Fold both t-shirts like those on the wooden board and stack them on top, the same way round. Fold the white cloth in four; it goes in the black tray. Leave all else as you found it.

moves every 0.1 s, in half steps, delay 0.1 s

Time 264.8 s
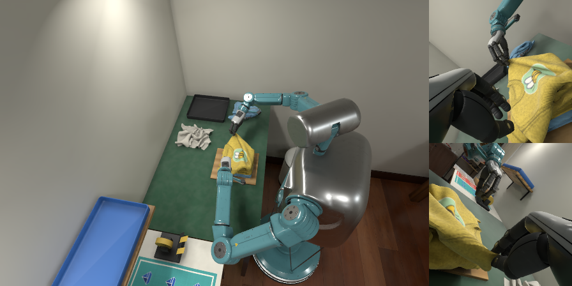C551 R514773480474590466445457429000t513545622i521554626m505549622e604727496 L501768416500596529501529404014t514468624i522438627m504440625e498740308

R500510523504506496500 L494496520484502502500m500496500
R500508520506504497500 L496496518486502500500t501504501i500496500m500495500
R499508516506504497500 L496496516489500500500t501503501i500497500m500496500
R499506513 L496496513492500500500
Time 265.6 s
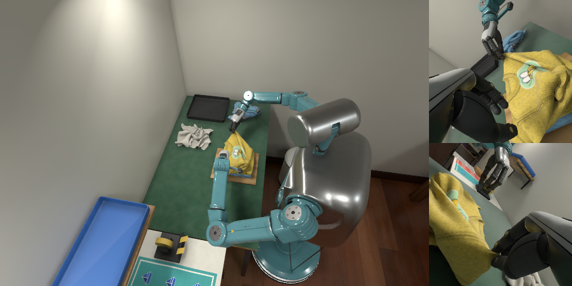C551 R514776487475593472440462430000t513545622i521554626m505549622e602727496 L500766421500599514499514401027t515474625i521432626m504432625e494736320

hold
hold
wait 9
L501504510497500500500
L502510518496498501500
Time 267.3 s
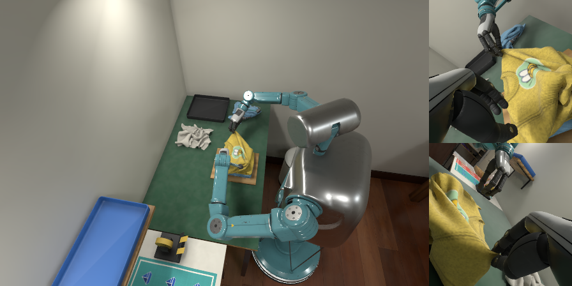C551 R514776487475593472439463430000t513545622i521554626m505549622e602727496 L500770427500600508501508400027t515474625i521432626m504432625e494736327

L500530517493496501500
L499530510494496500500
L499530504494498500500
L499528501
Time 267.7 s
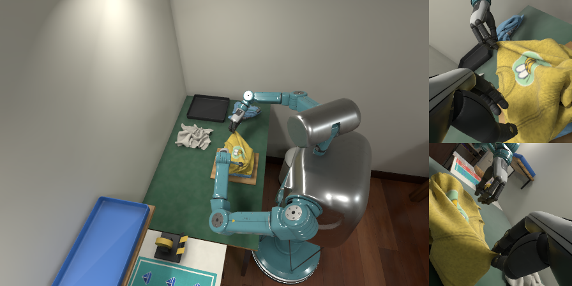C551 R514776487475593472439463430000t513545622i521554626m505549622e602727496 L500776430500600503504503400026t515474625i521433626m504433625e496737332

L499524501
L500518500
hold
L500502500
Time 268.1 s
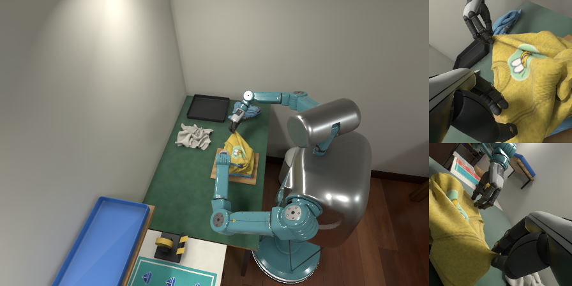C551 R514776487475593472439463430000t513545622i521554626m505549622e602727496 L500781430500600502504502400026t515474625i521433626m504433625e497739333

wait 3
L501502501
hold
L500504500
L500504500
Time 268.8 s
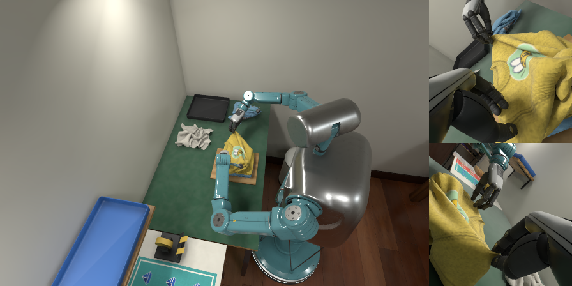C551 R514776487475593472440463430000t513545622i521554626m505549622e602727496 L500781430500600502504502400026t515474625i521433626m504433625e497739333

L500504500
L500504500
L500504500
L500504500
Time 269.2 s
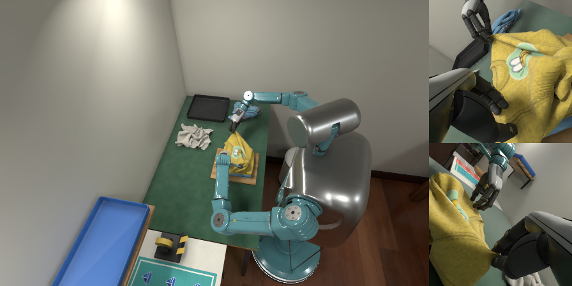C551 R514776487475593472440463430000t513545622i521554626m505549622e602727496 L500782430500600502504502400026t515474625i521433626m504433625e498739333

L500504500
L500504500
L500504500
L500504500
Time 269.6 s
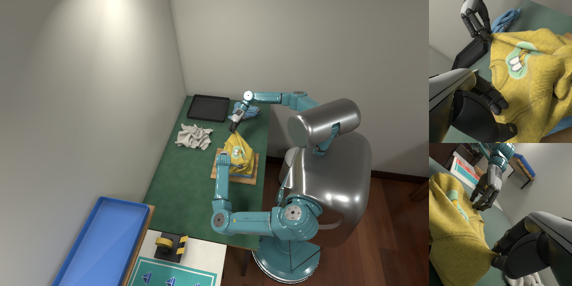C551 R514776487475593472440463430000t513545622i521554626m505549622e602727496 L500783430500600502504502400026t515474625i521433626m504433625e498739333

L500504500t500501499
hold
hold
hold
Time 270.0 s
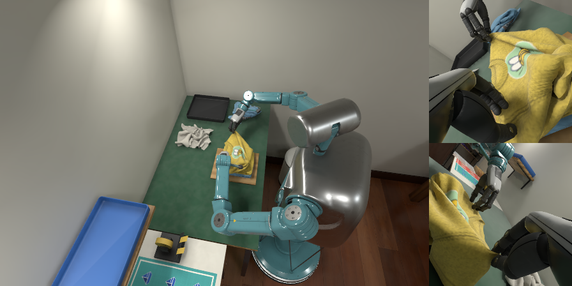C551 R514776487475593472440463430000t513545622i521554626m505549622e602727496 L500783430500600502504502400026t515474624i521433626m504433625e498740333

hold
Li500502500
L500502500t501494499i500507498m500503499
L500504500t501486497i500511497m500506498
Lt502481495i499513496m500507498
Lt501485496
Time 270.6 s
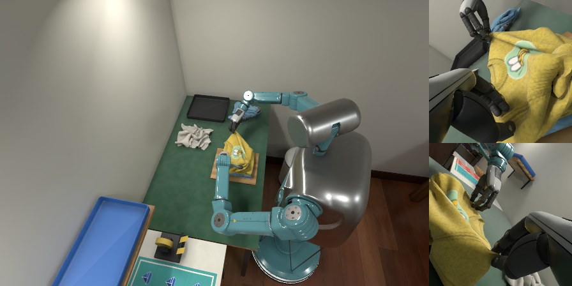C551 R514776487475593472440463430000t513545622i521554626m505549622e602727496 L500784430500600502504502400013t516467622i521441624m504436624e498740333

Lt500494498i500504499
Lt500502501i500500501m500501500
L499502499t499504502i500499501m500500501
Lt499505502i500498501
L500504500t499505502
hold
Lt500505502i500498501
Lm500500501
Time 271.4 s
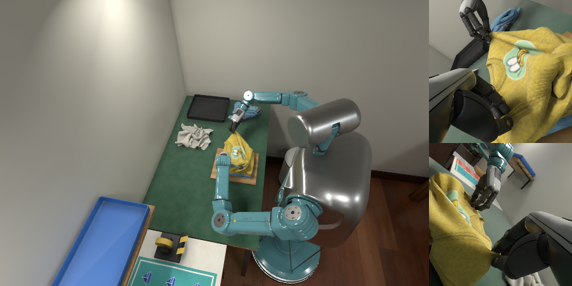C551 R514776487475593472440463430000t513545622i521554626m505549622e602727496 L500784430500600502504502400007t516463623i521443624m504439624e498740333

hold
L499504499t499505501i500498501
Li500497501m500498500
Lt499506501i500495501m500497500
hold
Lt500506501i501495500
Lt500507502
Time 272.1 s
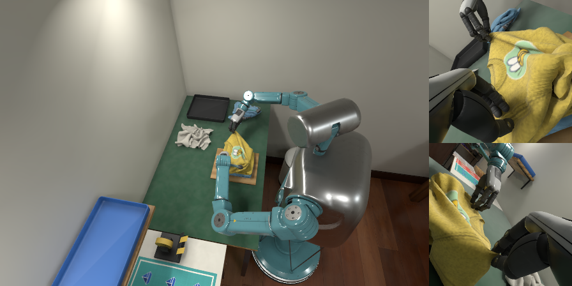C551 R514776487475593472440463430000t513545622i521554626m505549622e602727496 L500784430500600503504503400013t515465623i521438625m504437625e498740333

Lt500502501i500502500
Lt500496500i500506499m500502500
Lt501490497i499510497m500504498
Lt501488496i499511497m500505498
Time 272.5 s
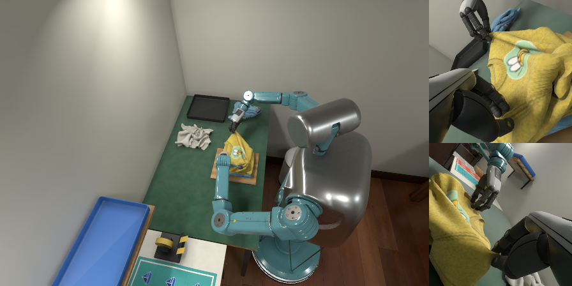C551 R514776487475593472440463430000t513545622i521554626m505549622e602727496 L500784430500600502504502400010t516464623i521440625m504438625e498740333

L500502500t501486495i499510497m500505498
hold
L500502500t502481492i500513495m500506498
Lm500506498
L500504500t503476488i499517492m501508497
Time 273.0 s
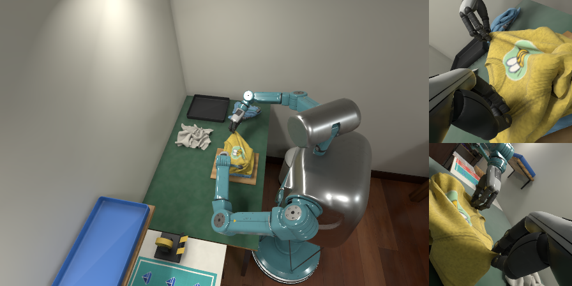C551 R514776487475593472440463430000t513545622i521554626m505549622e602727496 L500784430500600502504502400000t516458622i521445624m504443623e498740333

Li498518492
Lt503474487i499520491m501507498
hold
Lt505473486i502521490m500507497
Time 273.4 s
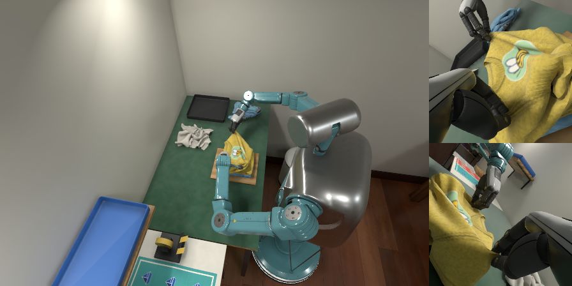C551 R514776487475593472440463430000t513545622i521554626m505549622e602727496 L500784430500600502504502400000t514458622i518444624m505446623e498740333

Li502522490m500508497
Lt504472486
hold
Lt504471485m500508496
Li500523489
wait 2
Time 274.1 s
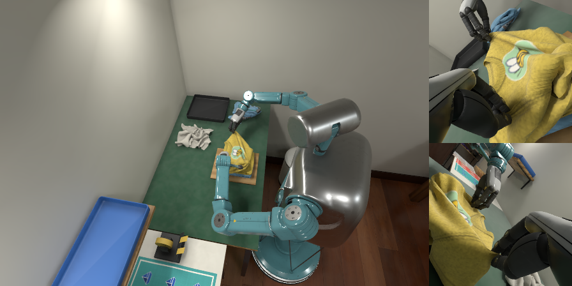C551 R514776487475593472440463430000t513545622i521554626m505549622e602727496 L500784430500600502504502400000t516458622i520444625m504447623e498740333

L500498500
L500490497500498500500
L500482497503498500500
L499474499503498500500
L500472500503498500500
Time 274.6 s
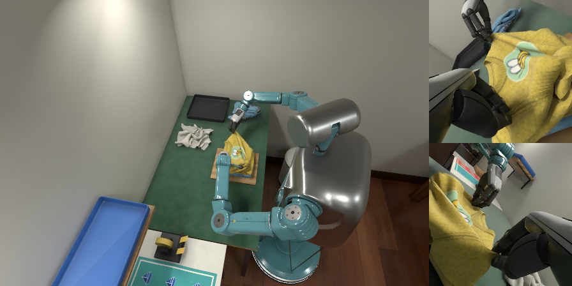C551 R514776487475593472439463430000t513545622i521554626m505549623e602727496 L500782430500600503505503400000t516458622i520444625m504447623e498740332

L499472499503498500500
L500472497503498500500
L500472497504496499500
L500476497
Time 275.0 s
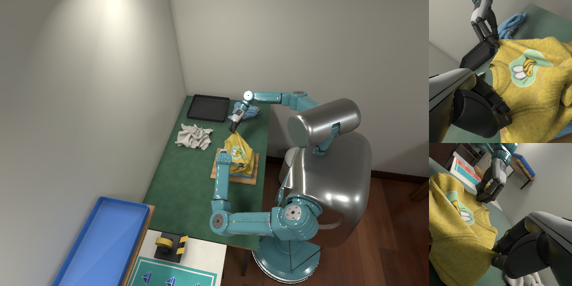C551 R514776487475593472440462430000t513546622i521555626m505549623e602727496 L500776430499600505506505400000t516458622i520444625m504447623e496738332

L499478499503498500500
L500482500
L500488500501500501500
L500494500
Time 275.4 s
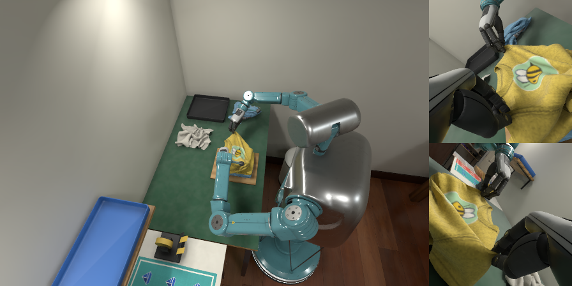C551 R514776487475593472440462430000t514546622i521555626m505549623e602727496 L499771429500600507508507401000t516458622i520444625m504447623e496737331

hold
hold
hold
hold
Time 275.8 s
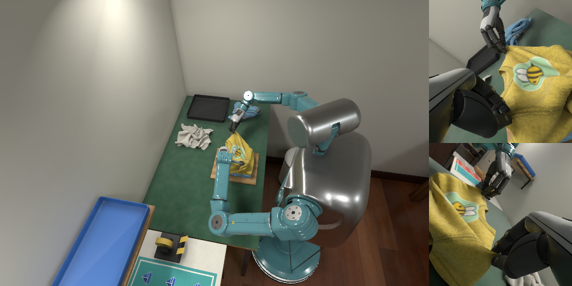C551 R514776487475593472440463430000t514546622i521555626m505549623e602727496 L499770429499600508508508401000t516458622i520444625m504448623e496737331

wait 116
Rm500493496
hold
Rt506527485
hold
hold
hold
Ri497474487
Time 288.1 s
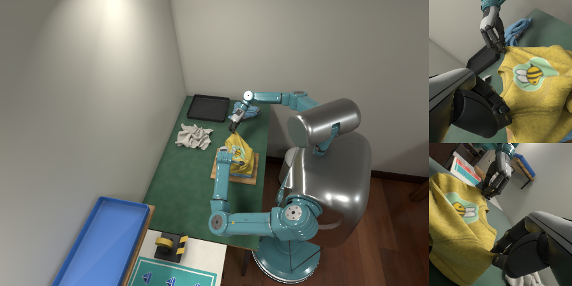C551 R514776487475593472439463430000t513547621i522555626m504549623e602727496 L499771429499600508508508401000t516458622i520444625m504448623e496737331

hold
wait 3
R500486500501500501500 L501488499503498503500
R500470500504500504500 L504474499506494506500
R500452500506500506500e517472511 L506460497507492510500
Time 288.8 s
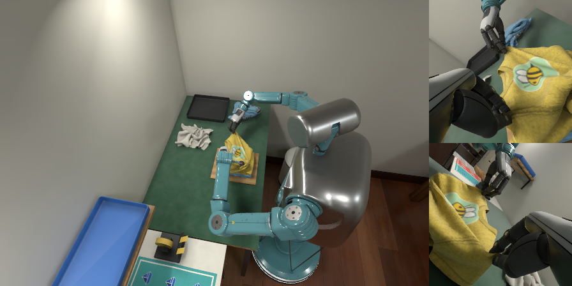C551 R514775487475593472440463430000t513548621i523554626m504549623e603726496 L500770429498600508508508401000t516458622i520444625m504448623e495737330

R500442500507498507500 L507452496509492514500
R499436499509498508500 L506448494510492516500
R499436499509500508500 L506448494510490513500
R499436499509500508500 L503446494510490513500
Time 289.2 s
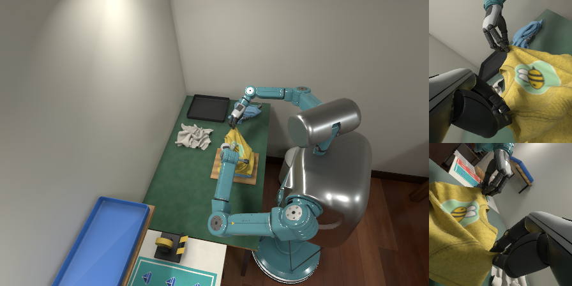C551 R514764487471593477442463427000t513548621i523554626m504549623e606721498 L500760429489598514513516402000t516458622i520444625m504448623e495736329

R499438499507498510500 L504446496509492514500
R496438499507498510500 L503446494510492516500
R496440499509500508500 L503446494510490516500
R496438499509500508500 L501448493509490514500
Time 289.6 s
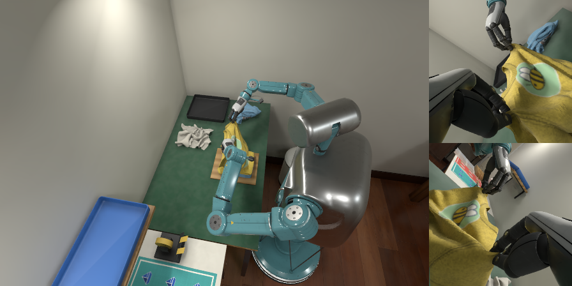C551 R513750487465592482445464425000t513548621i523554626m504549623e609716500 L501749428478595520517524405000t516458622i520444625m504448623e494734330

R496440499509500508500 L503446494509492514500e490480510
R496440499507500510500 L503446494509492514500e489476511
R497440497507500510500 L501444493507492513500
R496436496504500510500e504476504 L497440492506494511500
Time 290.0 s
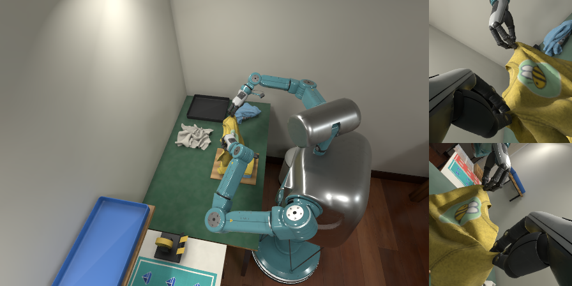C551 R512738487459590488447465423000t513548621i523554626m504549623e611712501 L501737427467591525520532408000t516458622i520444625m504448623e492730332

R494434494503502511500 L496436490504496513500
R490432493501502513500 L494434489501498513500
R489430492501504513500 L490432487501496513500
R489430489501504513500 L487430487501496513500
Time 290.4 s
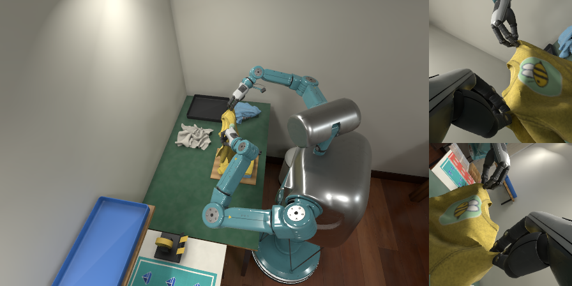C551 R510724486452587491449463422000t513548621i523555626m504549623e611708501 L500724425458587526520537409000t516458622i520444625m504448623e490723335

R486430486501504513500 L486430486503496511500
R484432485501502513500 L484432482503496511500
R483438483503502511500 L482436482503496511500
R483444483503504511500 L480444480501496513500
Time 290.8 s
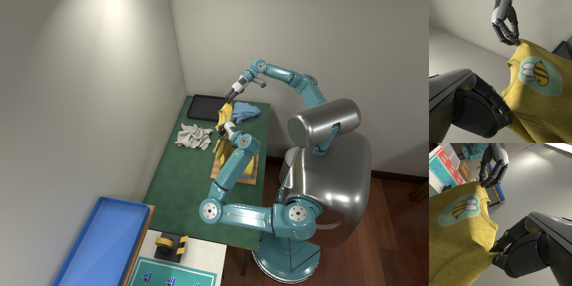C551 R507709483444582493450460423000t513548621i523555626m504549623e609706502 L497709422450582527520541411000t516458622i520444625m504448623e487715336

R482452482501504513500 L479452479501496513500
R480462480501504513500 L479462479503496511500
R482472482501502510500 L480470480503498511500
R489486489501502507500e496490501 L486484486501498507500
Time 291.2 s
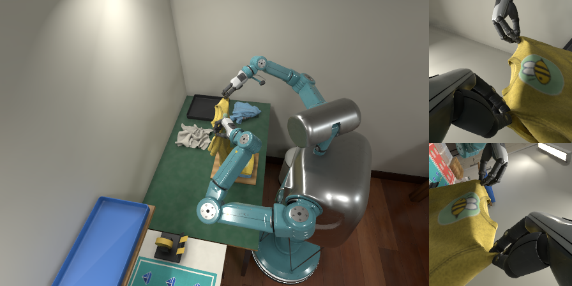C551 R503699479437577496452457424000t513548621i523555626m504549623e605704502 L492699417442577526518544412000t516458622i520444625m504448623e485709334

R496494496e501494501 Le496490490
Re503498500
Li499524489
L500500500
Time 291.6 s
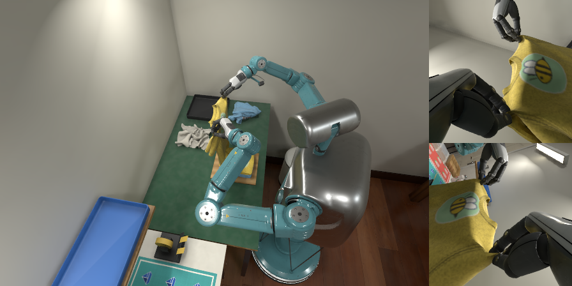C551 R501696478435576497453456424000t513548621i523555626m504549623e605703502 L490697416440575526518545412000t516457622i520444625m504448623e485707332

hold
Lt503470484
Lm501507497
R493498493 L493496493
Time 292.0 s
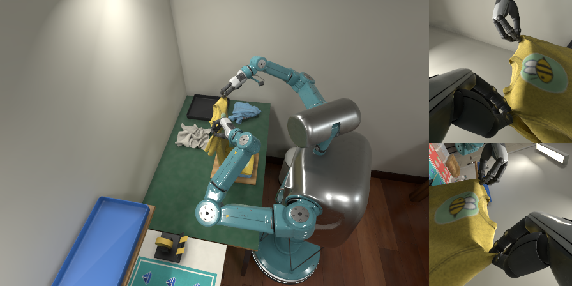C551 R501697478434575497453456424000t513548621i523555626m504549623e605703502 L490697416440575526518545412000t517458623i522445625m504449623e485707332

R480494483500502503500 L482492485500500503500i497524488
R469490472500502506500 L469490475500500506500
R463490466500502506500 L463490469503498506500t503469484
R457490463499502507500 L456490465503498506500
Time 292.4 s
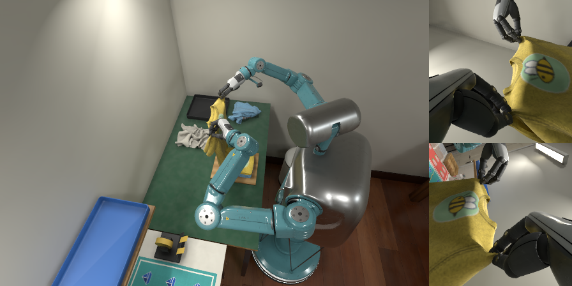C551 R498696474433574497453455424000t513548621i523555626m504549623e601703501 L487695413438574526517545412000t517458623i522445625m505449623e484707328

R453490462499502507500 L452490461503498506500
R450490459500504506500 L449492458503498506500i497525488m500508496
R449492455500504506500 L447494456503496503500t503469483
R447494454500502506500 L447494456503496503500
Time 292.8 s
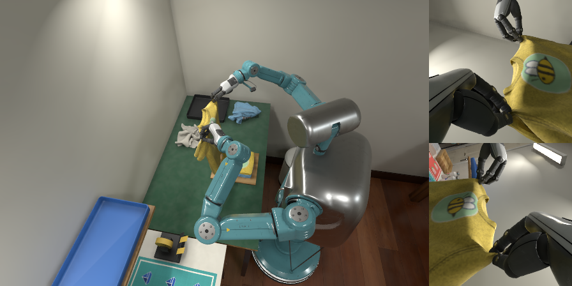C551 R488693466430571498453452425000t513548621i523555626m504549623e592704500 L477693405435571527516548414000t517458623i522444626m504449623e484708316

R447494454499502507500e452492486 L446496455503498506500
R449496455499502507500 L447496454503498506500
R450496454500502506500 L449496452503498506500
R453498454500502506500 L452498455504498504500
